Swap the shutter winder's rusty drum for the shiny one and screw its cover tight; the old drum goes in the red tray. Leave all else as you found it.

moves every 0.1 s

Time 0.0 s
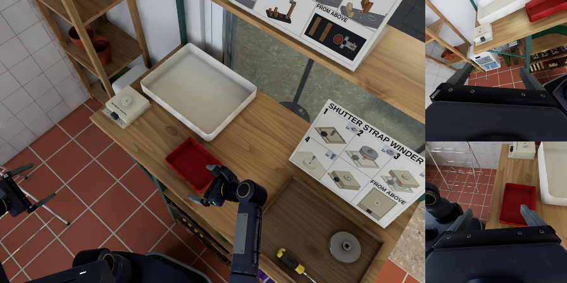C562 R487748344434563540550497587110e514714243 L359742345545555571557543430110e373726238

hold
R500498500 L500499499
R500495500e500496500 L500495499e500496500
R500491499e500491500 L500491500e500491500
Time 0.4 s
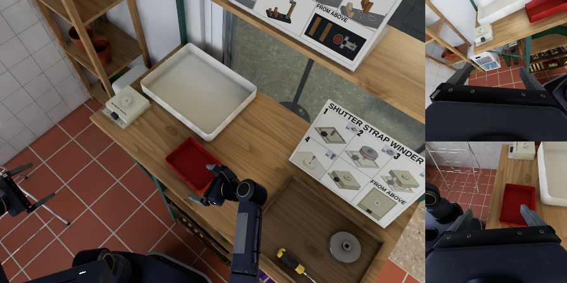C562 R487747344434563540550497587110e514714243 L359740345545555571557543430110e373725238

R500487499e500486499 L500487500e500486500
R500483499e500482500 L500483500e500482500
R500479500e500479500 L500479499e500479500
R500475500e500478500 L500475499e500478500
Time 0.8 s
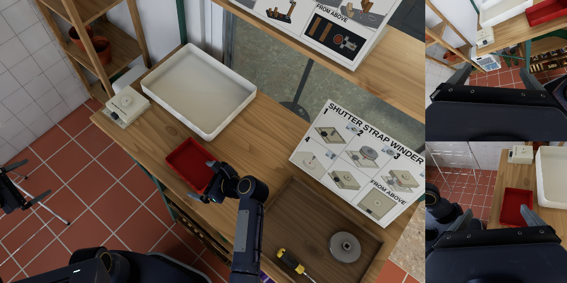C562 R487739344434563540550497586110e514707243 L359732345545555571557543430110e373718238

R500472500e500478500 L500472499e500478501
R500476499e500479500 L500475500e500478501
R500477499e500478500 L500476500e500478501
R500479499e500479500 L500479500e500479500
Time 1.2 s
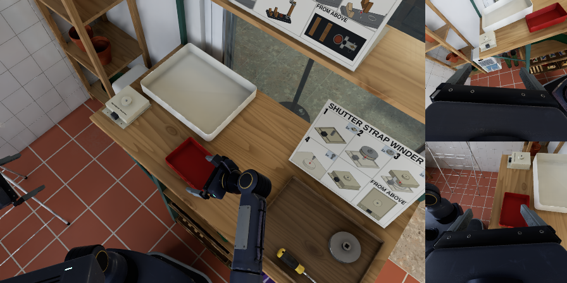C562 R487729344434563540550497587110e514698243 L359722345545555571557543430110e373709238

R500477500e500478500 L500478500e500479500
R500479500e500478500 L500479500e500479500
R500479500e500479500 L500479499e500479500
R500479499e500479500 L500479499e500479500
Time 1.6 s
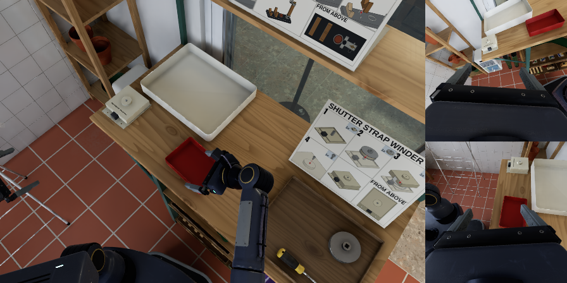C562 R487721344434563540550497587110e514688243 L359714345545555571557543430110e373700239

R501478499e500479500 L500478499e500479500
R500479499e500479500 L500479500e500479500
R500480500e500480500 L501480500e500480500
R500480500e500479500 L500480500e500479500
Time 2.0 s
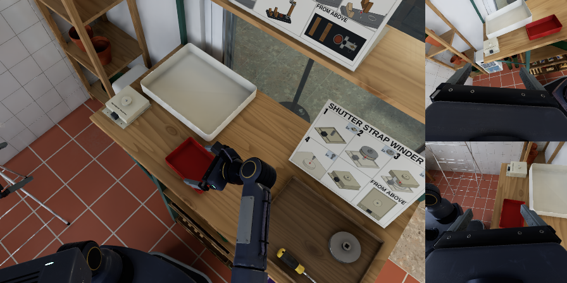C562 R487712344434563540550497587110e514680243 L359705345545555571557543430110e373691239

R500479500e500479500 L500479499e500479500
R500479499e500479500 L500479499e500479500
R500478499e500479500 L500478499e500479500
R500479499e500479500 L500479499e500479500
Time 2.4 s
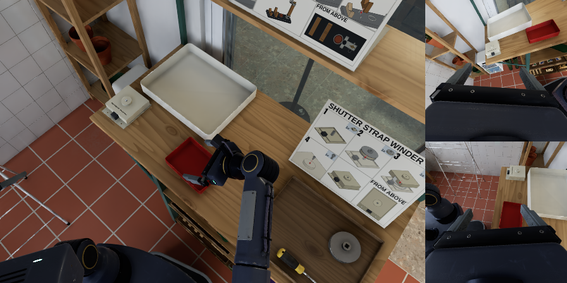C562 R487702344434563540550497587110e514671243 L359695345545555571557543430110e373682238

R500479500e500479500 L500479500e500480500
R500478500e500479500 L500478500e500479500
R500479499e500479500 L500478500e500479500
R500480499e500479500 L500480499e500479500
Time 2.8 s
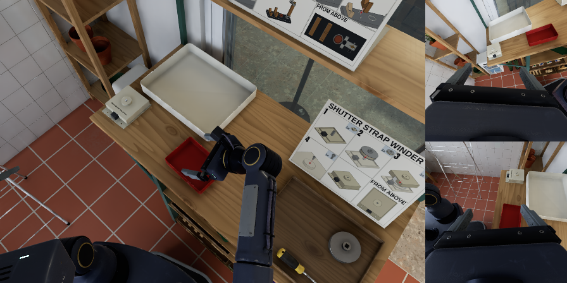C562 R487693344434564540550497587110e514662243 L359686345545555571557543430110e373673239

R500479499e500479500 L500479499e500479500
R500479500e500479500 L500479499e500479500
R501479500e500479500 L500479500e500479500
R501479500e500479500 L500479500e500479500
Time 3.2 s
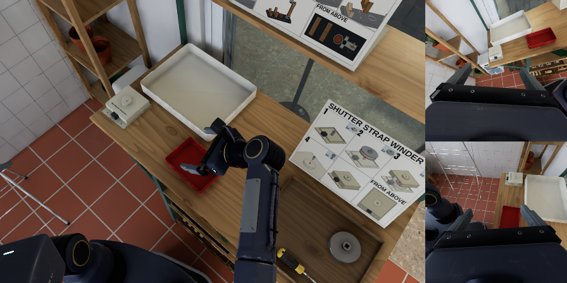C562 R487684344434563540550497586110e514653243 L359678345545555571557543430110e373664238

R500479499e500479500 L500479499e500479500
R500481499e500479499 L501481499e500480499
R500485499e500479499 L500485499e500480498
R500489499e500485500 L500489500e499486499
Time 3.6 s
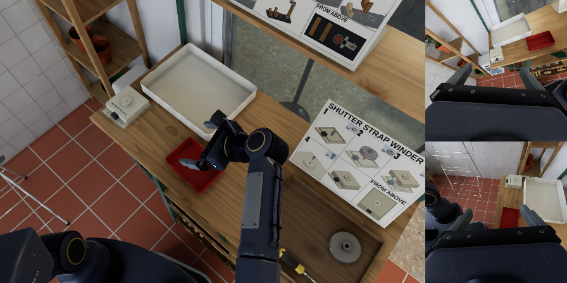C562 R487677344434564540550497587110e514644243 L359670345545555571557543430110e373655238

R500494500e500493500 L500494499e500493499
R500497500
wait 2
L500499500
hold
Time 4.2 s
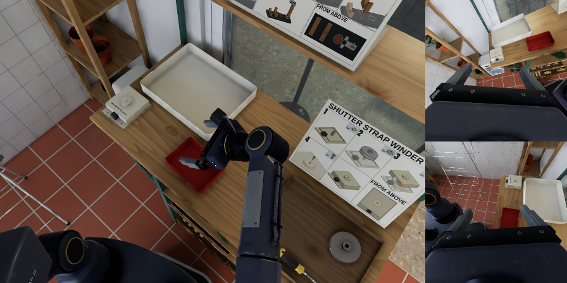C562 R487676344434563540550497587110e514642243 L359670345545555571557543430110e373654238

B502503498
B508511492
B518524483
B527535474
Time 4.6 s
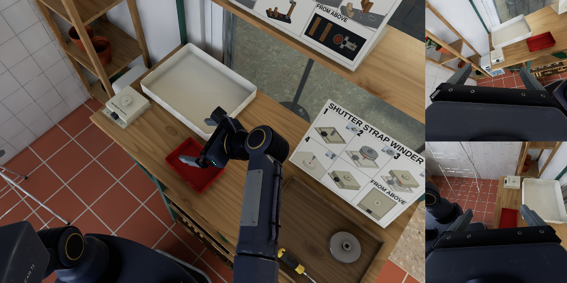C562 R488676346435563542552497585110e511642246 L359669350546554570555544429110e370654245

B532542469
B533544468
B530541470
B524532476
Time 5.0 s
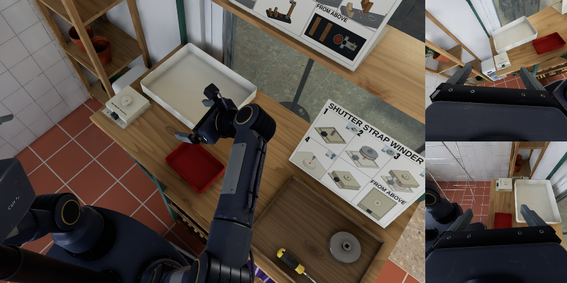C562 R485676363439564548560497580110e500642259 L358670379553555565549543424110e359654270

B515520485
hold
hold
hold
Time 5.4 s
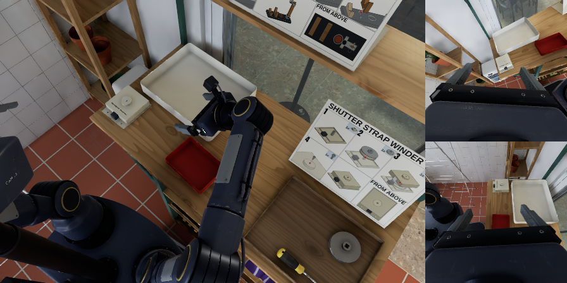C562 R485676366440563549562497579110e497642262 L359669385554555564547543423110e357654278

hold
hold
hold
hold
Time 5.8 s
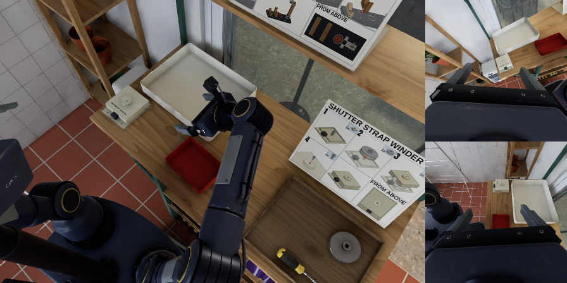C562 R485676366440564549562497579110e497642263 L358670386554555564547543423110e357654278

R507508496498499499460 L508504502499504504460
R515519492496497497460 L518509506499509509460
R526533487493494495460 L532517511498515514460
R533543483490493494460 L541522514497520518460
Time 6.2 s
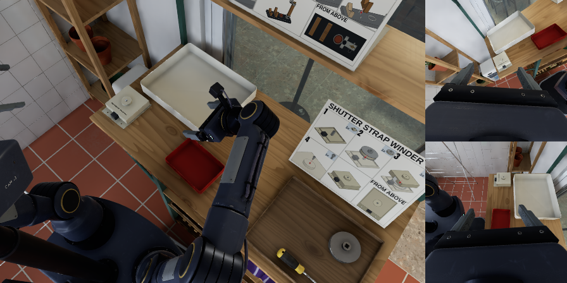C562 R491684363441568543558499581093e498643265 L366674388555562556531547417091e355652281

R538547479490493495460 L546525515497524520460
R539546477491492497471 L547526513497526519500
R540544474492492498500 L549528510498527517500
R540544472493493499500 L550529509499529515500
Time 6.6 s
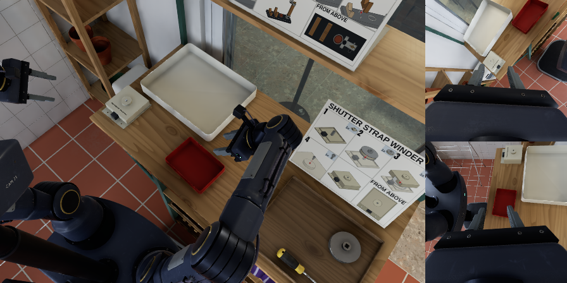C562 R505701355441575528550507586050e504645271 L383683393552577536491547412051e353647296

R539541471495494501500 L550529506499530512500
R539540470496495502500 L550530504499530510500
R539539468498496502500 L552530501500531508500
R539537467499497502500 L551529499501531505500
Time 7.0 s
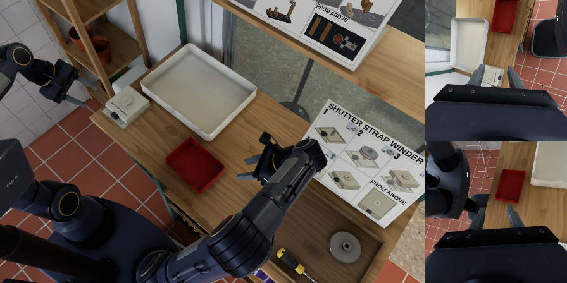C562 R524721340437575518542514590050e511649275 L408698395548587510442540429051e352643316

R539536465501498503500 L552529496501533503500
R538535465502499503500 L552529494500533500500
R538535463502501503500 L553528491501533497500
R537534461503502503500 L553526489501532495500
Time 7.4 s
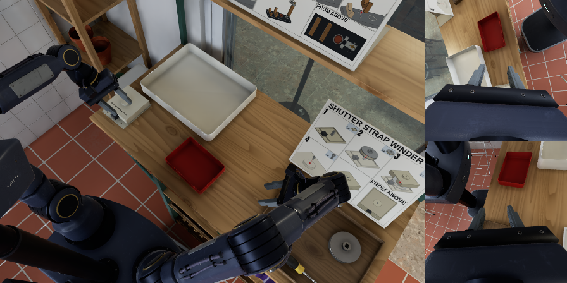C562 R540736325433572519540514591050e521657277 L430711393546588488415540465051e359642337

R535533460504503503500 L553523487501531492500
R535532459505505502500 L552522485501531490500
R534532458505506501500 L551520484501530487500
R531530457504507501500 L550517483501528484500
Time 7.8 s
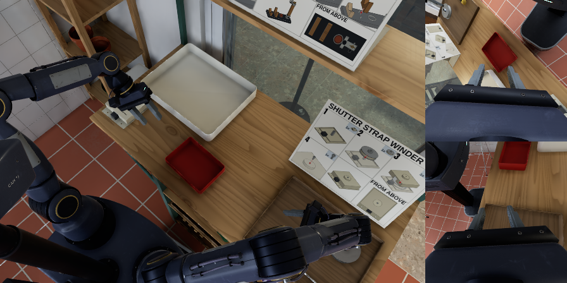C562 R555750308432568528545509589050e532666273 L453720386547582467415552505051e371645355

R530530455504509501500 L550514482501527481500
R529529455505510500500 L549512482500525479500
R526528455505511499500 L546508483500522478500
R523527455504511499500 L543505484500520477500
